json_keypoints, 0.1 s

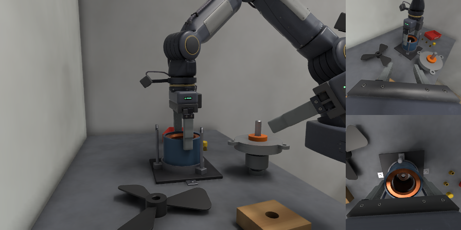R 510 -280 80, -1 0 -100, -24 -97 0, 97. L 443 -35 157, 35 -77 -53, -91 -41 0, 56. Base. Camera 790 266 235, -42 -90 -15, -91 42 -1
{"right": {"points": [511.2, -280.2, 199.6, 524.5, -223.4, 79.4, 496.1, -337.3, 79.7]}, "left": {"points": [401.3, 57.2, 220.9, 408.7, -51.1, 157.2, 477.8, -19.8, 157.3]}, "base": [0.0, 0.0, 0.000]}

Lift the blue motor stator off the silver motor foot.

{"right": {"points": [510.5, -279.8, 198.8, 523.1, -229.1, 78.4, 497.3, -332.4, 79.2]}, "left": {"points": [401.4, 57.4, 220.8, 408.9, -50.9, 157.1, 477.9, -19.7, 157.2]}, "base": [-0.2, 0.0, 0.000]}
